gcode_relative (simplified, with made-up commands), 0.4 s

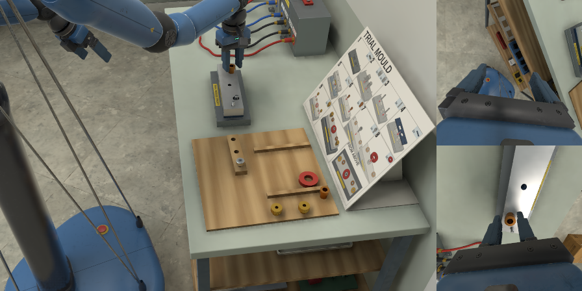R 586 65 89, 0 0 -100, -100 -7 0, 34. L 200 233 124, 49 7 -87, 55 -80 24, 94. Base. Camera 34 -1085 968, 29 66 -69, 92 -40 0

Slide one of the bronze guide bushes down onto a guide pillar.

T1 G91 G1 X0.2 Y1.6 Z9.1
